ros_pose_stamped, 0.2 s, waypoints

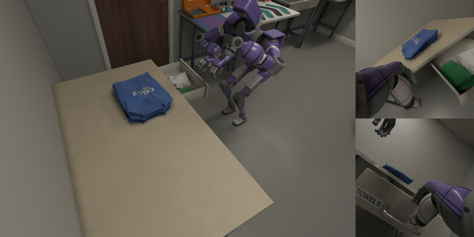R 507 -53 756, 70 0 -72, 72 -1 70, 34, tips 15 23 124, 21 71 125, 4 72 125, -13 73 122. L 614 246 933, 0 0 -100, -100 0 0, 41, tips 15 -19 124, 21 -74 125, 4 -75 125, -13 -75 122. Base. Camera 1389 1105 1697, -34 -59 -73, -88 48 2
right_pose: {position: {x: 0.5071, y: -0.0534, z: 0.7565}, orientation: {x: 0.658, y: 0.652, z: 0.265, w: 0.266}}
right_gripper: {position: 0.0337}
right_thumb: {thumb_x: 0.0153, thumb_y: 0.0231, thumb_z: 0.1241}
right_index: {index_x: 0.0209, index_y: 0.0713, index_z: 0.1252}
right_middle: {middle_x: 0.0039, middle_y: 0.0723, middle_z: 0.1252}
right_ring: {ring_x: -0.0126, ring_y: 0.0732, ring_z: 0.1219}
left_pose: {position: {x: 0.6138, y: 0.2456, z: 0.9327}, orientation: {x: -0.706, y: 0.708, z: 0.000, w: 0.003}}
left_gripper: {position: 0.0410}
left_thumb: {thumb_x: 0.0150, thumb_y: -0.0187, thumb_z: 0.1244}
left_index: {index_x: 0.0214, index_y: -0.0744, index_z: 0.1251}
left_middle: {middle_x: 0.0037, middle_y: -0.0750, middle_z: 0.1253}
left_ring: {ring_x: -0.0126, ring_y: -0.0750, ring_z: 0.1219}
base: {forward: 0.0000, left: 0.0000, turn_left: 0.000}

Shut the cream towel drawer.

right_pose: {position: {x: 0.5050, y: -0.0531, z: 0.7311}, orientation: {x: 0.640, y: 0.636, z: 0.305, w: 0.306}}
right_gripper: {position: 0.0318}
right_thumb: {thumb_x: 0.0153, thumb_y: 0.0236, thumb_z: 0.1240}
right_index: {index_x: 0.0209, index_y: 0.0711, index_z: 0.1252}
right_middle: {middle_x: 0.0038, middle_y: 0.0707, middle_z: 0.1247}
right_ring: {ring_x: -0.0126, ring_y: 0.0723, ring_z: 0.1219}
left_gripper: {position: 0.0412}
left_thumb: {thumb_x: 0.0152, thumb_y: -0.0185, thumb_z: 0.1244}
left_middle: {middle_x: 0.0038, middle_y: -0.0746, middle_z: 0.1252}
left_ring: {ring_x: -0.0125, ring_y: -0.0746, ring_z: 0.1218}
